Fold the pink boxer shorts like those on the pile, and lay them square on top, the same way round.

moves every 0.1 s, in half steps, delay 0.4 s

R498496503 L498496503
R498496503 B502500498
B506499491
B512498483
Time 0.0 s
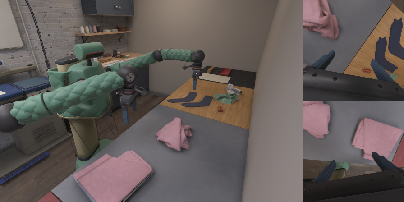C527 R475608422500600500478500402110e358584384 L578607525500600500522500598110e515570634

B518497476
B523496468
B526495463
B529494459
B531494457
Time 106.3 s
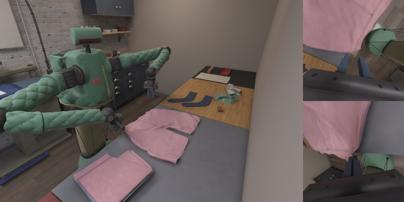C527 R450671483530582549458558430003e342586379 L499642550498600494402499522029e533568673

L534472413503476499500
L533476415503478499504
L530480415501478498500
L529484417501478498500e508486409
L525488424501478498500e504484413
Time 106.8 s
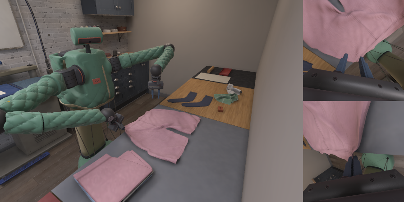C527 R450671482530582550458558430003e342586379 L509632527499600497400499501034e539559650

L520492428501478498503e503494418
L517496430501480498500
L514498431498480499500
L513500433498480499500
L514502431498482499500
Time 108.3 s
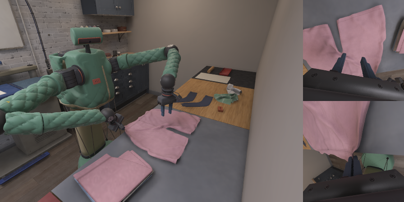C527 R450671482530582550458558430003e342586379 L524630465500600500416500446045e538555587

L500524423498480499500
L500526423498482499500e463532407
L497530423498482499500
L496530422498480499500
L495532427500482500500
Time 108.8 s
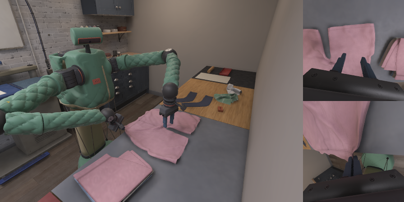C527 R450671482530582550458558430003e342586379 L526636441500600500429500430045e532560567

L496532434500484500500
L495526450498486499500
L497516470498492499500
L498504487498496499500
L498498499
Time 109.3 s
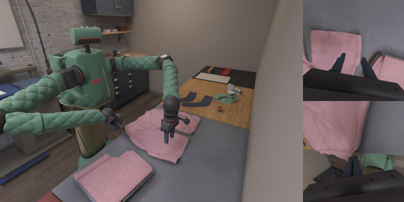C527 R450671482530582550458558430003e343586379 L525645419500600500443500418048e522568545

hold
hold
hold
hold
hold
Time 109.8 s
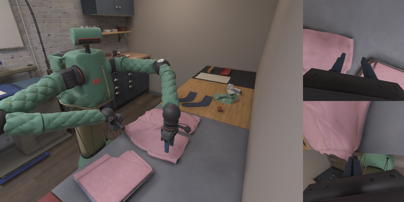C527 R450671482530582550459558430003e343586379 L525650410500600500449500414048e517572537

L500496504
hold
hold
hold
hold
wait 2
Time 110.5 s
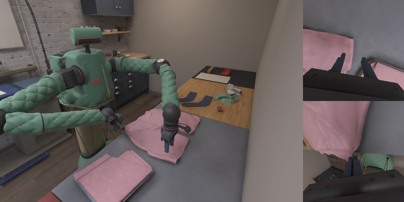C527 R450671482530582550458558430003e343586379 L525650411500600500449500414048e517572537

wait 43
L505510503500498500500
L510524503500496500500
L515546502500492500500
L516562500500490500500
L511570502500492500500
L505568503500494500500
L502552504498496499500
L500534504
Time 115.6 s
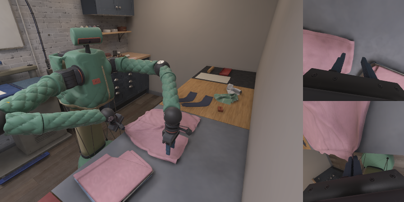C527 R450671482530582550458558430003e343586379 L527656411500600500452500412048e517576536

L498512503
L499502502500500500500
hold
hold
hold
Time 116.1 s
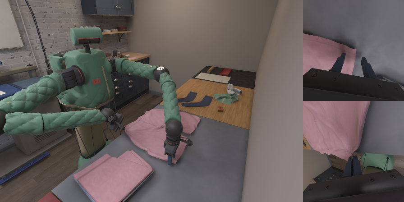C527 R450671482530582550458558430003e343586379 L529672410500600500456500410048e517585534

L498500503
L498506503
L498508503
L500508504
L500508504
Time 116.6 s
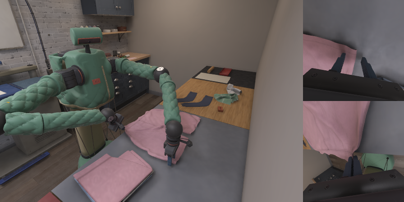C527 R450671482530582550458558430003e343586379 L529673410500600500456500410048e516586534

L498496503
L498496503500500500503
hold
hold
hold
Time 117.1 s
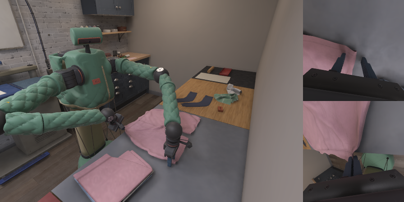C527 R450671482530582550458558430003e343586379 L529675410500600500456500410048e516587533

hold
hold
L501498503
L501500503
L498502503
hold
L501502503
L501502503499500502491
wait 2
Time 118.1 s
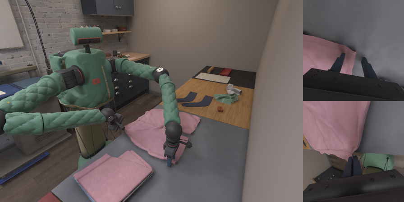C527 R450671482530582550458558430003e343586379 L529675410500600500456501410051e516587533

hold
L499502502498500499491
hold
L496502502499500502492
hold
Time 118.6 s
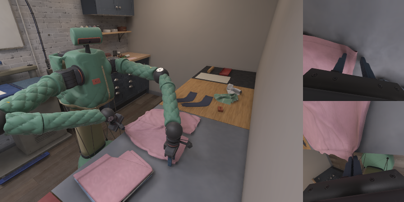C527 R450671482530582550458558430003e343586379 L529675410500600501456500410042e516588533

L499502502497500501497
hold
L498504503500500500490
L498502503500500500490
L497502501499500502494
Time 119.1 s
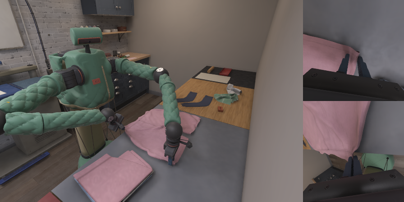C527 R450671482530582550458558430003e343586379 L529675410500600500456500410024e516588533

hold
L498502503500500500495
L498502503498500499495
hold
hold
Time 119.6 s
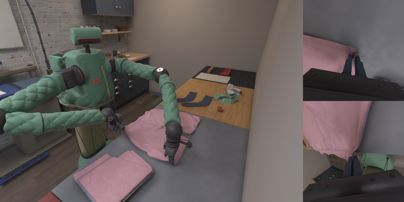C527 R450671482530582550458558430003e343586379 L529675410500600500456500410010e516587533

hold
L499504502
hold
L498502503500500500490
hold
hold
